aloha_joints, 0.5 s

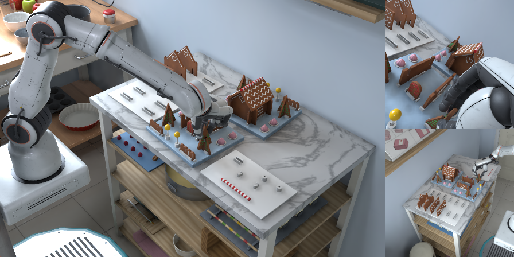R joints 51 16 106 33 69 -112, 517 -298 101, 7 17 -98, 96 26 11, 15, tips 22 46 176, 32 79 176, 9 86 178, -15 61 79, -31 60 72. Torso joints 466. Base. Camera -324 -1167 1031, 54 59 -61, 74 -67 1
[0.894, 0.286, 1.843, 0.582, 1.196, -1.953, 0.11, 0.022, 0.046, 0.176, 0.032, 0.079, 0.176, 0.009, 0.086, 0.178, -0.015, 0.061, 0.079, -0.031, 0.060, 0.072, 0.466, 0.000, 0.000, 0.000]

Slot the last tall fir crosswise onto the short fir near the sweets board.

[0.894, 0.303, 1.852, 0.603, 1.175, -1.972, 0.00, 0.020, 0.055, 0.174, 0.032, 0.079, 0.176, 0.008, 0.076, 0.175, -0.015, 0.062, 0.079, -0.031, 0.060, 0.072, 0.466, 0.000, 0.000, 0.000]
